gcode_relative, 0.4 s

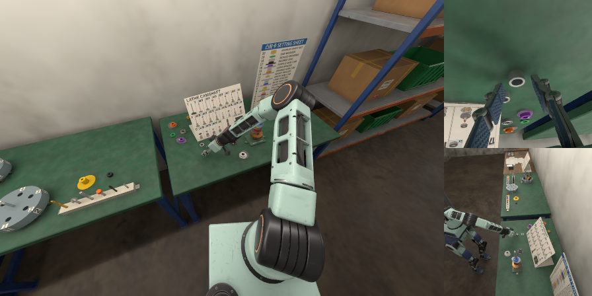R 591 198 41, 29 50 -82, -87 50 0, 50. Base. Camera -4 131 803, 62 -4 -78, -6 -100 0

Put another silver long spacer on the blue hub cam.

G91 G1 X2.9 Y5.2 Z-11.9
